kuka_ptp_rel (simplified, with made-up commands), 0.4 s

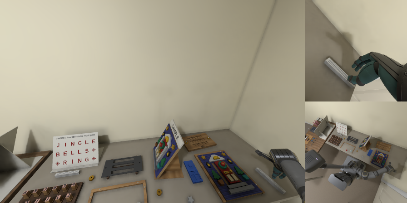R joints -74 -63 -107 71 -89 61 57, 257 -567 64, 0 0 -100, 3 -100 0, 23, tips 13 22 104, 20 57 105, 6 57 105. Torso joints 415. Base. Camera 30 142 643, 91 -15 -39, -17 -99 0

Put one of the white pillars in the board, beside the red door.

PTP_REL {A1 -0.72, A2 -0.88, A3 -1.30, A4 1.28, A5 -1.82, A6 -1.58, A7 2.18}
